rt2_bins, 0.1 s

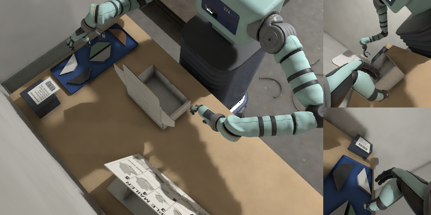R 531 -386 901, 6 0 -100, 89 -46 6, 54, tips 13 6 105, 18 73 105, 4 73 105. L 394 217 953, 2 -25 -97, -8 96 -25, 40, tips 12 -13 105, 17 -66 105, 3 -65 105. Base. Camera 853 487 2194, -28 -29 -92, -74 67 1

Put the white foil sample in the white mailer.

0 136 128 126 128 129 106 83 128 128 128 128 128 128 128 128 128 128 128 128 128 128 128 128 128 128 128 128 128 128 128 128 128 128 128 128
